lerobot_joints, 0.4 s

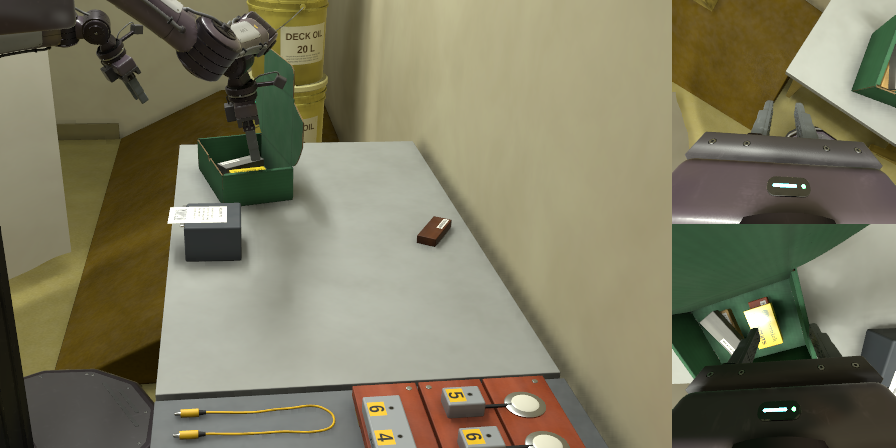R joints 46 27 -64 80 -79 -47 155, 494 -132 119, 16 -8 -98, -45 -89 0, 72. L joints -27 4 15 121 -33 -64 25, 403 279 150, 47 0 -88, 0 -100 0, 30. Torso joints 902. Base. Camera -415 -1667 776, 54 72 -43, 81 -59 3
{"right_j1.pos": 46.0, "right_j2.pos": 27.0, "right_j3.pos": -63.8, "right_j4.pos": 80.2, "right_j5.pos": -79.3, "right_j6.pos": -47.4, "right_j7.pos": 155.1, "right_grip.pos": 65, "left_j1.pos": -26.6, "left_j2.pos": 4.2, "left_j3.pos": 14.6, "left_j4.pos": 120.9, "left_j5.pos": -33.1, "left_j6.pos": -63.5, "left_j7.pos": 25.0, "left_grip.pos": 28, "t1.pos": 902.3, "forward.pos": 0.0, "left.pos": 0.0, "turn_left.pos": 0.0}

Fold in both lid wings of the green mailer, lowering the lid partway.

{"right_j1.pos": 45.9, "right_j2.pos": 27.2, "right_j3.pos": -63.7, "right_j4.pos": 80.4, "right_j5.pos": -79.4, "right_j6.pos": -47.4, "right_j7.pos": 155.2, "right_grip.pos": 65, "left_j1.pos": -26.8, "left_j2.pos": 4.3, "left_j3.pos": 14.4, "left_j4.pos": 121.1, "left_j5.pos": -32.9, "left_j6.pos": -63.5, "left_j7.pos": 25.0, "left_grip.pos": 28, "t1.pos": 902.2, "forward.pos": 19.8, "left.pos": 58.9, "turn_left.pos": -11.4}
